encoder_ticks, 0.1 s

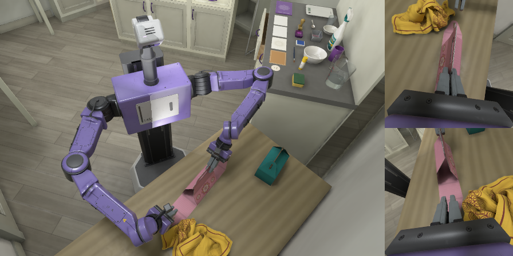R joints 94 31 78 66 114 97 -122, 554 -84 919, -34 63 -70, 88 47 0, 9. L joints 120 69 62 130 86 56 -20, 444 133 946, 27 -51 -82, -89 -46 -1, 7. Torso joints 682. Base. Camera 867 -153 1916, -55 24 -80, 37 93 3
3114,2405,2933,2794,3345,3151,665,9,3418,2830,2748,3530,3027,2688,1815,7,682,0,0,2048

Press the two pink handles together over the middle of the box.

3073,2381,2937,2873,3354,3027,757,6,3415,2828,2745,3529,3025,2685,1816,9,683,0,0,2048
